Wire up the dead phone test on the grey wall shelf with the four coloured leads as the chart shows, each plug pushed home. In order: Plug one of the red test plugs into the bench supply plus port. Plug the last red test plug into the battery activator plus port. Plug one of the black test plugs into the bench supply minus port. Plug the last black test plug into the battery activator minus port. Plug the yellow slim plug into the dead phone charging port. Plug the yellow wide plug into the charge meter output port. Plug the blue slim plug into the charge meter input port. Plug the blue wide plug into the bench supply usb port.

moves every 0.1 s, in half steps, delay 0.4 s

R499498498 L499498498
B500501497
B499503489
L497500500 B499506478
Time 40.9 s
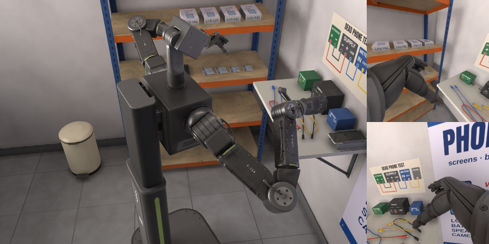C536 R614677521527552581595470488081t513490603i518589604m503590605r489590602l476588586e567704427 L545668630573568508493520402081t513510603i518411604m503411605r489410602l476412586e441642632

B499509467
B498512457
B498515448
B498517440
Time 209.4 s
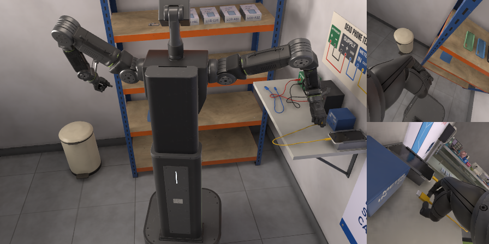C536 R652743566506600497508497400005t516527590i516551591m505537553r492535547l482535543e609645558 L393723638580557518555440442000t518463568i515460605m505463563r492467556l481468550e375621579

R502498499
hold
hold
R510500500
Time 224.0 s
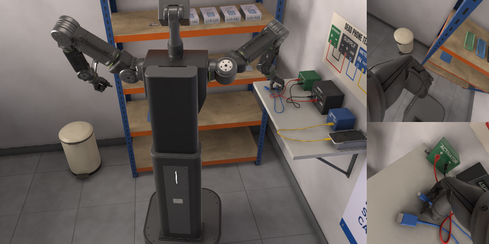C536 R623752661497600500600503503003t514528591i515550591m505536562r491534555l482533550e598647616 L393723638580557518555440442000t518463568i515460605m505463563r492467556l481468550e375621579

R499502498m500500497r500500498
Rr500500498l500500498
Rm500500497r500500498l500500498
Rr500500498
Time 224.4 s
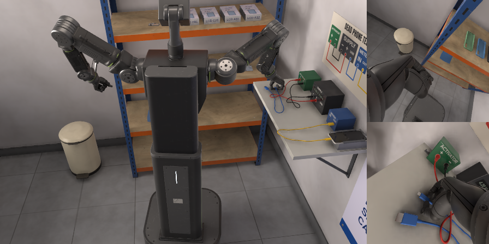C536 R623752661497600500600503503002t515529589i516550590m505537560r492534553l482533548e598647616 L393723638580557518555440442000t518463568i515460605m505463563r492467556l481468550e375621579

hold
R499500498m500500498r500500498l500501498
R499484498
R496464495
R480444485t501511495i500489494m500501499r500501498l500501499e510466461
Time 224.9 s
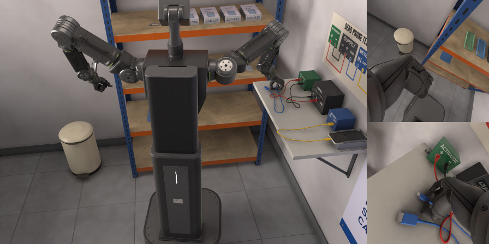C536 R623752661497600500600503503002t515529589i517549590m505537556r492534551l482534545e598647616 L393723638580557518555440442000t518463568i515460605m505463563r492467556l481468550e375621579

R462432474500500497500e511460450
R443428467
R430428461
R426428459499500498500
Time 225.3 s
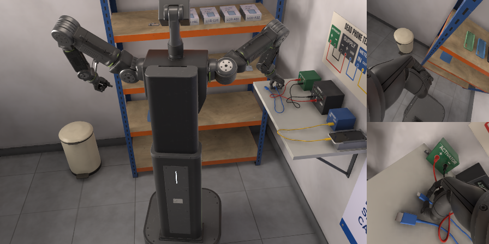C536 R622750661497600500600503503002t515529590i517549591m505537554r492534549l482534544e598645615 L393723639580557518555440442000t518463568i515460605m505463563r492467556l481468550e375621579

R429430452498500497500t502511495r500501500
R442436437498504497500
R461448419499510498500
R485466404499518498500
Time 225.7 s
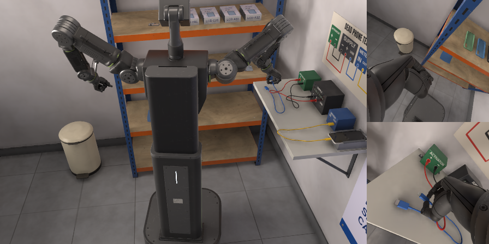C536 R614738657498600501600502503002t515529590i515549591m505538553r492535547l482535543e599637607 L393723638580557518555440442000t518463568i515460605m505463563r492467556l481468550e375621579

R508482394500524500500e503472433
R524494392497526500500e502476435
R531500391498526501500e500478436
R538502393497528500500e495480440
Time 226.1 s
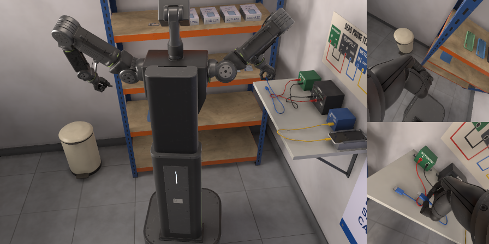C536 R603727647500600500600500501002t515529590i515549591m505538553r492536547l482535543e597628598 L392723639580557517555440442000t518463568i515460605m505463563r492467556l481468550e375621579

R545504393499528498500e501488430
R553508396499528498500e504498428
R559510401497526500500e501498438
R562512404497526500500e494492454
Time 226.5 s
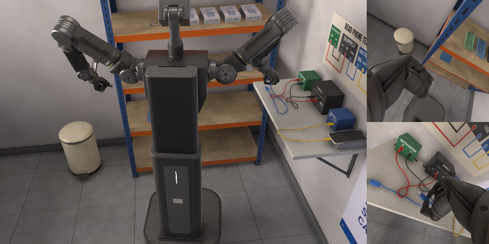C536 R606725629500600501599500487002t516529590i515549591m505538553r492536547l482535543e598623586 L393723638580557518555440442000t518463568i515460605m505463563r492467556l481468550e375621579

R564512408499528498500
R564512410502532496500
R560514419502538493500
R553514435504542492500
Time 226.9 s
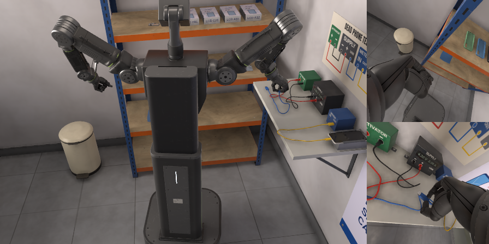C536 R614726612500600501596500472002t516529590i515549591m505538553r492536547l482535543e598622574 L393723638580557518555440442000t518463568i515460605m505463563r492467556l481468550e375621579

R543514451507544489500
R537514463507544487500
R533514468507544487500
R532514472507544487500
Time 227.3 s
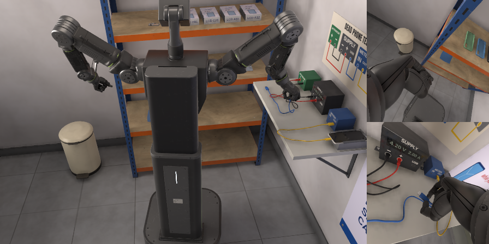C536 R625729596501600502589500455002t516529590i515549591m505538553r492536547l482535543e597621569 L393723638580557518555440442000t518463568i515460605m505463563r492467556l481468550e375621579

R530514473507544487500
R530514473509544485500
R529514472509544485500
R529514472509544485500e513518513
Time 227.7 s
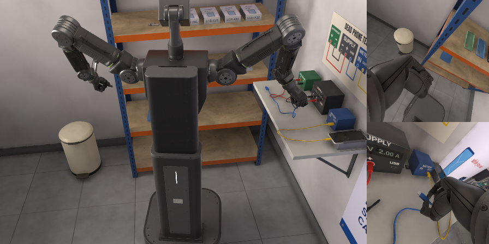C536 R632731589508600505574497433002t516529590i515549591m505538553r492536547l482535543e599624568 L393723638580557518555440442000t518463568i515460605m505463563r492467556l481468550e375621579

R529514472508544488500e513516513
R530514473508544488500
R528514475508544488500
R527512476507540487500
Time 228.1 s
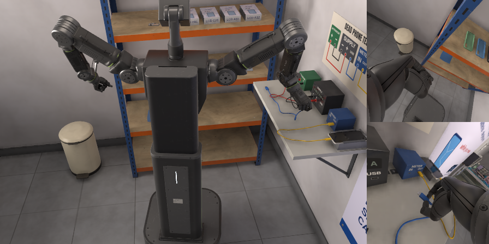C536 R637734585518598506554496416002t516529590i515549591m505538553r492536547l482535543e602628567 L393723638580557518555440442000t518463568i515460605m505463563r492467556l481468550e375621579

R522510480507534489500
R518506483505526491500
R511504488503518495500
R505502493
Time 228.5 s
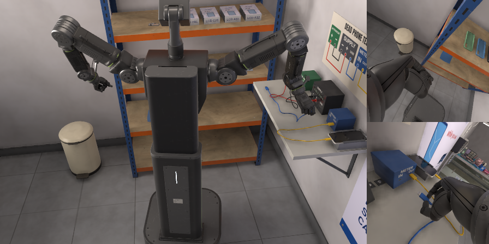C536 R643736580526596506529497404002t516529590i515549591m505538553r492536547l482535543e604631569 L393723638580557518555440442000t518463568i515460605m505463563r492467556l481468550e375621579

hold
hold
hold
hold
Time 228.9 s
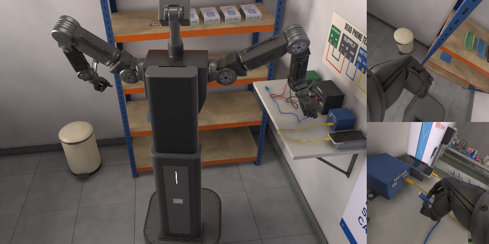C536 R647738577532595504512500401002t516529590i515549591m505538553r492536547l482535543e606634569 L393723638580557518555440442000t518463568i515460605m505463563r492467556l481468550e375621579

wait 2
Rt500511495
hold
R502502499501500502500
R506504501499498508500
R511510501498496517500
R514514502497496525500
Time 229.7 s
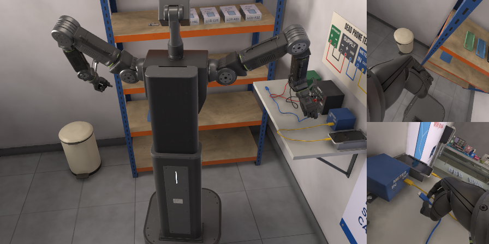C536 R647738577533594503511500401002t516529590i515549591m505538553r492536547l482535543e606634569 L393723638580557518555440442000t518463568i515460605m505463563r492467556l481468550e375621579

R517518502497494531500
R520520502495494532500
R522520503497494531500
R531518503497494528500
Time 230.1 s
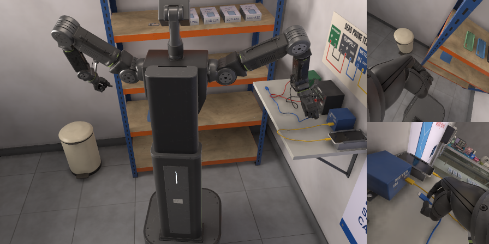C536 R648739577527596503512500401002t515529590i515549591m505538553r492536547l482535543e606635568 L393723638580557518555440442000t518463568i515460605m505463563r492467556l481468550e375621579

R534514504497496522500
R534508504
R527504502
hold
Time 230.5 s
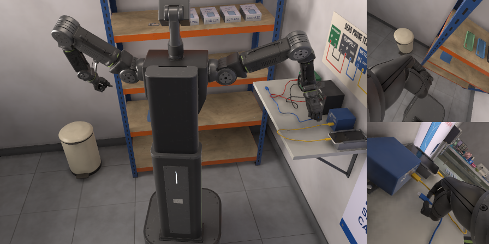C536 R651743577508600501515500401002t515529590i515549591m505538553r492536547l482535543e609641568 L393723638580557518555440442000t518463568i515460605m505463563r492467556l481468550e375621579

hold
hold
hold
hold
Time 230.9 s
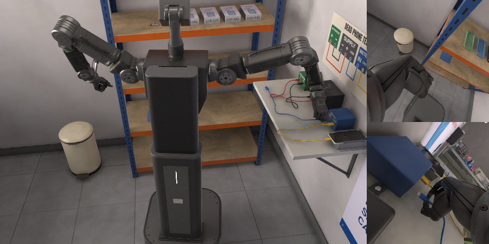C536 R656744578500600500516500401002t515529590i515549591m505538553r492536547l482535543e611647568 L393723638580557518555440442000t518463568i515460605m505463563r492467556l481468550e375621579

hold
hold
hold
hold
hold
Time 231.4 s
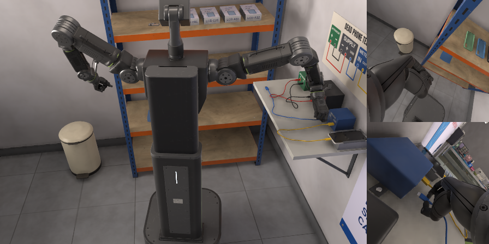C536 R657744578500600500516500401002t515529590i515549591m505538553r492536547l482535543e611647568 L393723638580557518555440442000t518463568i515460605m505463563r492467556l481468550e375621579

hold
hold
hold
hold
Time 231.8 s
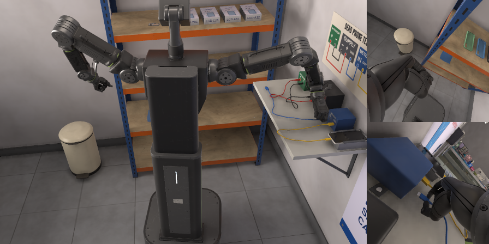C536 R657744578500600500516500401002t515529590i515549591m505538553r492536547l482535543e611647568 L393723638580557518555440442000t518463568i515460605m505463563r492467556l481468550e375621579

hold
hold
hold
hold
hold
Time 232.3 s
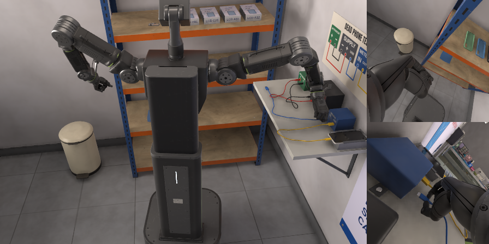C536 R657744578500600500516500401002t515529590i515548591m505538553r492536547l482535543e611647568 L393723638580557518555440442000t518463568i515460605m505463563r492467556l481468550e375621579

hold
hold
hold
R503498500501504502500
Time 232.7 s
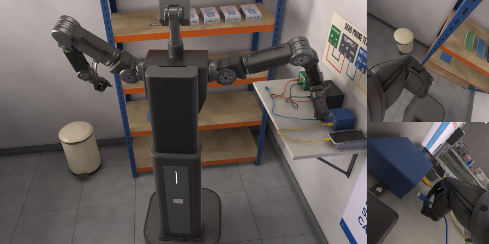C536 R657744578500600500516500401002t515529590i516548591m505538553r492536547l482535543e611647568 L393723638580557518555440442000t518463568i515460605m505463563r492467556l481468550e375621579

R506498501503506500500
R507498502503508500500
R506500501504510499500
R506498501504510499500
R507498499504510499500
R507498499503508500500
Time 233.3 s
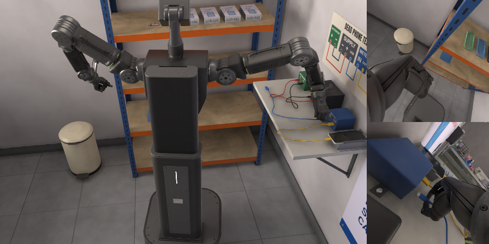C536 R657744578500600501515501401002t515529590i516548591m505538553r492536547l482535543e612647568 L393723638580557518555440442000t518463568i515460605m505463563r492467556l481468550e375621579

R507498499502508499500
R508500501
R511500501
R513498500
